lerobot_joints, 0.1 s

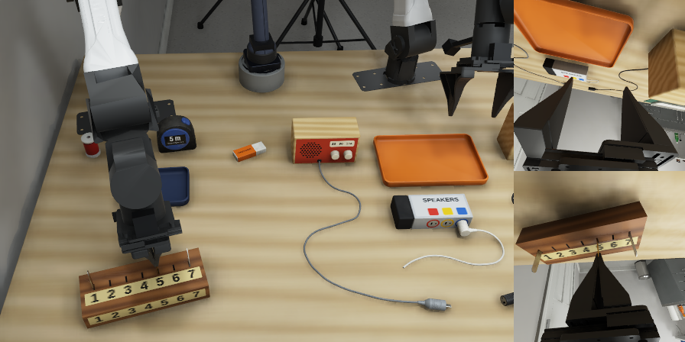R joints 3 18 96 40 90 0, 474 -275 70, 43 2 -90, -5 100 0, 0. L joints -10 -27 134 40 74 -18, 312 312 105, 57 -17 -80, 23 97 -4, 75. Camera 958 -233 743, -67 15 -73, 23 97 0
{"right_j1.pos": 3.4, "right_j2.pos": 18.0, "right_j3.pos": 96.5, "right_j4.pos": 40.1, "right_j5.pos": 90.2, "right_j6.pos": 0.4, "right_grip.pos": 0, "left_j1.pos": -10.2, "left_j2.pos": -27.4, "left_j3.pos": 133.5, "left_j4.pos": 40.2, "left_j5.pos": 74.3, "left_j6.pos": -17.9, "left_grip.pos": 100}

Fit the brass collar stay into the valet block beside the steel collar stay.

{"right_j1.pos": 3.4, "right_j2.pos": 18.0, "right_j3.pos": 95.9, "right_j4.pos": 41.1, "right_j5.pos": 90.3, "right_j6.pos": 0.4, "right_grip.pos": 0, "left_j1.pos": -10.2, "left_j2.pos": -27.4, "left_j3.pos": 133.5, "left_j4.pos": 40.2, "left_j5.pos": 74.3, "left_j6.pos": -17.9, "left_grip.pos": 100}
